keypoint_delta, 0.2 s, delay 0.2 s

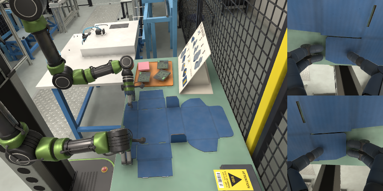R -143 786 537, 0 100 8, 0 8 -100, 49, tips 0 -33 129, 12 32 130, -12 33 130. L -146 786 871, 0 100 -9, 1 -9 -100, 49, tips 0 33 129, 12 -32 130, -12 -33 130. Base. Camera 788, -6 64 77, 100 10 0

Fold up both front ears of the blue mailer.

R498482507504497506504501515t500500500i500500501m500499500 L498482493505496494505500484t500501500i500501500m500501500 B500500500
